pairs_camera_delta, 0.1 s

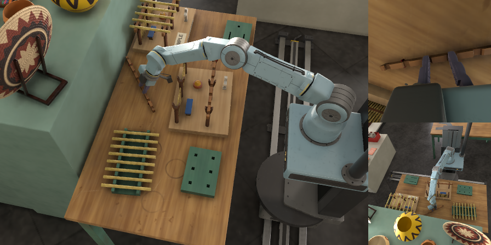R -179 -145 1581, -38 63 68, -42 -77 48, 34. Base. Camera 1294, 0 -53 -85

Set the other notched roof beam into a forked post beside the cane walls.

position x=+0 y=-1 z=+1 grip=-34 | base forward=+0 left=+0 turn_left=+0.0
